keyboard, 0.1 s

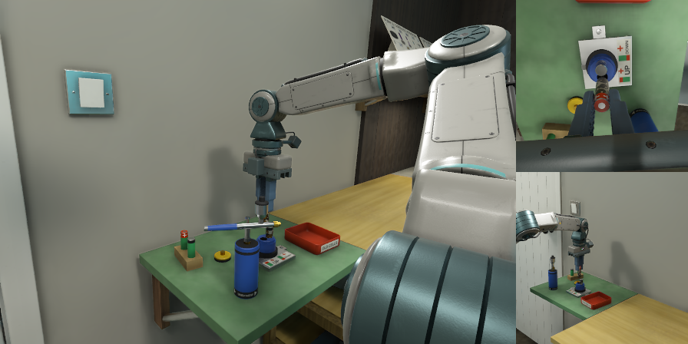R 23 220 658, 0 100 -1, 70 0 -72, 16. Base. Camera 1174, 1 21 98, 100 -3 0

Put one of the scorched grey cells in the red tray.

> d13 w12 x4
